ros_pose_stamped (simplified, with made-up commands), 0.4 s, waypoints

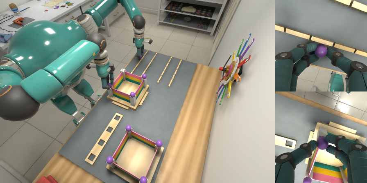R 405 12 129, 0 1 -100, -44 90 1, 15, tips 0 -16 146, 12 16 146, -12 16 147. L 357 391 29, 1 1 -100, 33 -94 0, 14, tips 0 18 146, 12 -16 147, -12 -11 146. Camera 774 -295 651, -34 51 -79, 85 52 -3
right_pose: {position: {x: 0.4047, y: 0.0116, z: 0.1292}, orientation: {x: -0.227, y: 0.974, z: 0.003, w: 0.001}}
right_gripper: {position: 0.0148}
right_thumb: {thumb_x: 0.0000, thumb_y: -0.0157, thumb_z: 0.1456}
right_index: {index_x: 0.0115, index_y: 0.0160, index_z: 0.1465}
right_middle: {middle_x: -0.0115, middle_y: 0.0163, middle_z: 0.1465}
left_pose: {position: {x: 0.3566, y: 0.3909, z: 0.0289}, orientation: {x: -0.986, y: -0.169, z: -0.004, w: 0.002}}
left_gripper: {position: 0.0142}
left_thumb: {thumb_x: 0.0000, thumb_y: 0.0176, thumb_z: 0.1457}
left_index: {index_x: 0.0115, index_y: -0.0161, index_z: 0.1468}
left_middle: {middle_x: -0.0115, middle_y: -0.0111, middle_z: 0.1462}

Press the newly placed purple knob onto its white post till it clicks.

right_pose: {position: {x: 0.4047, y: 0.0125, z: 0.1335}, orientation: {x: -0.227, y: 0.974, z: 0.003, w: 0.001}}
right_gripper: {position: 0.0005}
right_thumb: {thumb_x: 0.0000, thumb_y: -0.0064, thumb_z: 0.1414}
right_index: {index_x: 0.0115, index_y: 0.0086, index_z: 0.1435}
right_middle: {middle_x: -0.0115, middle_y: 0.0091, middle_z: 0.1442}
left_pose: {position: {x: 0.3561, y: 0.3925, z: 0.0262}, orientation: {x: -0.986, y: -0.169, z: -0.002, w: 0.005}}
left_gripper: {position: 0.0001}
left_thumb: {thumb_x: 0.0000, thumb_y: 0.0084, thumb_z: 0.1425}
left_index: {index_x: 0.0115, index_y: -0.0081, index_z: 0.1446}
left_middle: {middle_x: -0.0115, middle_y: -0.0073, middle_z: 0.1447}
